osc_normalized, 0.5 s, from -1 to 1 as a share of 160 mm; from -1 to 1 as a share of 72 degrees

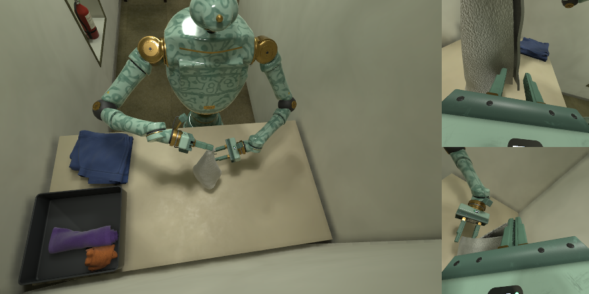R 461 -43 402, 25 93 -27, 62 6 79, 3. L 410 -4 189, 9 -96 -27, -100 -9 0, 36. Base. Camera 812 -124 1186, -40 14 -90, 13 99 10

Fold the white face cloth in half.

[0.000, 0.000, 0.000, 0.000, 0.000, 0.000, 1.00, 0.007, -0.078, -0.033, 0.000, 0.000, 0.000, 0.35, 0.000, 0.000, 0.000]
